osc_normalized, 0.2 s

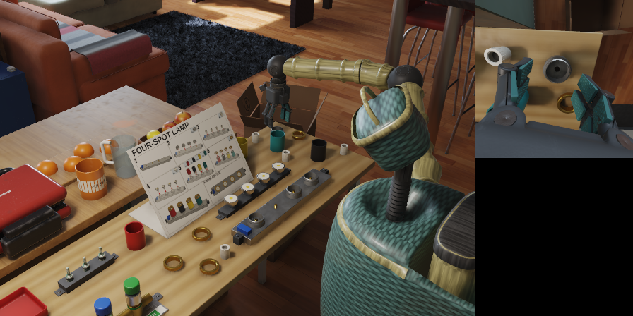R 810 -562 67, -1 0 -100, -26 -97 0, 75. Base. Camera -328 1010 1120, 55 -64 -54, -76 -65 -1

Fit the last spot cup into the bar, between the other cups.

[0.000, -0.003, -0.012, 0.000, 0.000, 0.000, -0.34, 0.000, 0.000, 0.000]
